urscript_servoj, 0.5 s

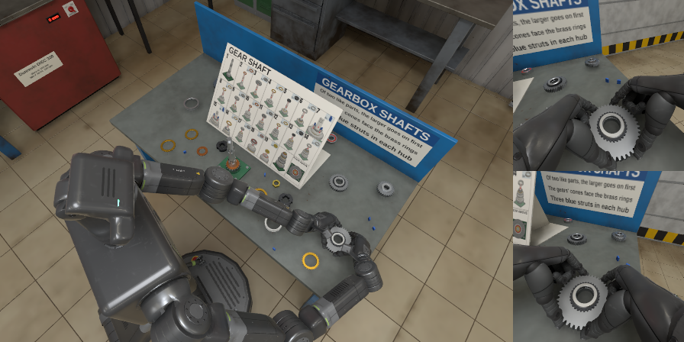R joints 39 28 -24 53 76 -57 -18, 582 -253 794, -13 48 -87, 97 25 0, 62, tips 14 -7 124, 14 97 126, 6 44 66, -10 40 59, -21 40 54. L joints 57 -17 -84 38 15 -43 106, 571 -205 793, 13 -48 -87, -96 -26 0, 64, tips 13 8 124, 15 -98 126, 6 -43 66, -10 -40 59, -21 -39 54. Torso joints 337. Base. Camera 124 -353 1924, 28 42 -86, 82 -57 -1
servoj([0.6767, 0.4940, -0.4102, 0.9244, 1.3267, -1.0033, -0.3201]) # right
rq_move(90) # right
set_thumb([0.014, -0.007, 0.124]) # right
set_index([0.014, 0.097, 0.126]) # right
set_middle([0.006, 0.044, 0.066]) # right
set_ring([-0.010, 0.040, 0.059]) # right
set_little([-0.021, 0.040, 0.054]) # right
servoj([0.9924, -0.2950, -1.4607, 0.6554, 0.2676, -0.7580, 1.8461]) # left
rq_move(85) # left
set_thumb([0.013, 0.008, 0.124]) # left
set_index([0.015, -0.098, 0.126]) # left
set_middle([0.006, -0.043, 0.066]) # left
set_ring([-0.010, -0.040, 0.059]) # left
set_little([-0.021, -0.039, 0.054]) # left
set_torso([0.337])
set_base([0.000, 0.000, 0.0000])

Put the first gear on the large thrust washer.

servoj([0.6590, 0.5205, -0.4207, 1.0502, 1.2917, -1.0245, -0.2055]) # right
rq_move(130) # right
set_thumb([0.016, 0.031, 0.125]) # right
set_index([0.017, 0.062, 0.127]) # right
set_middle([0.006, 0.045, 0.063]) # right
set_ring([-0.010, 0.042, 0.057]) # right
set_little([-0.021, 0.041, 0.051]) # right
servoj([1.0096, -0.2185, -1.4450, 0.8250, 0.2781, -0.8439, 1.8335]) # left
rq_move(125) # left
set_thumb([0.017, -0.031, 0.126]) # left
set_index([0.015, -0.070, 0.128]) # left
set_middle([0.006, -0.045, 0.063]) # left
set_ring([-0.011, -0.042, 0.056]) # left
set_little([-0.021, -0.041, 0.051]) # left
set_base([0.000, 0.000, 0.0001])
